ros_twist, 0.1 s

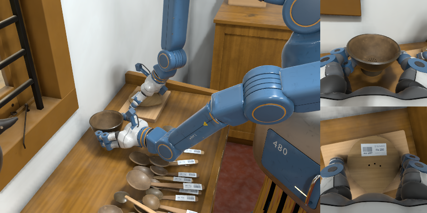R 304 -560 821, 22 -51 -83, -87 -48 7, 115, tips 0 -72 116, 15 65 119, -15 71 117. L 482 -410 838, 45 -88 -15, -87 -47 13, 84, tips 0 55 116, 15 -53 117, -15 -49 117. Camera 730 377 1448, -39 -74 -55, -89 46 -1

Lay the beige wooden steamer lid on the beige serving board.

right_twist: {linear: {x: 0.000, y: 0.000, z: 0.000}, angular: {x: 0.00, y: 0.00, z: 0.00}}
right_gripper: {position: 0.115}
right_thumb: {thumb_x: 0.000, thumb_y: 0.000, thumb_z: 0.000}
right_index: {index_x: 0.000, index_y: 0.000, index_z: 0.000}
right_middle: {middle_x: 0.000, middle_y: 0.000, middle_z: 0.000}
left_twist: {linear: {x: 0.000, y: 0.000, z: 0.000}, angular: {x: 0.00, y: 0.00, z: 0.00}}
left_gripper: {position: 0.069}
left_thumb: {thumb_x: 0.000, thumb_y: 0.000, thumb_z: 0.000}
left_index: {index_x: 0.000, index_y: 0.000, index_z: 0.000}
left_middle: {middle_x: 0.000, middle_y: 0.000, middle_z: 0.000}
